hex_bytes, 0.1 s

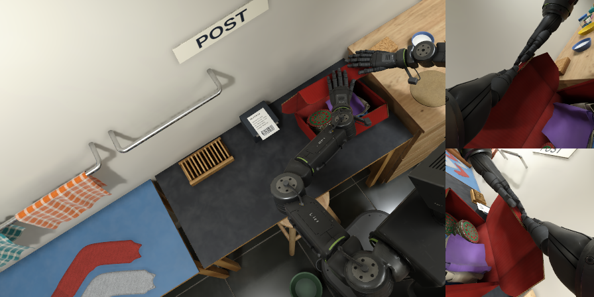R 263 1302 737, -40 91 9, -89 -41 20, 25, tips 47 88 62, 23 121 81, 4 129 86, -14 122 82, -33 103 72. L 169 1302 656, 3 90 44, -2 44 -90, 25, tips 47 -87 62, 22 -120 81, 4 -128 86, -15 -121 82, -33 -104 71. Base. Camera 1502, -18 92 35, 98 19 0

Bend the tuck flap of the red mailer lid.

80680D7FB800800800BAC80080080080080080080080080080080080080080080080B7FD7F5800800800B4580080080080080080080080080080D801808800800800800800800
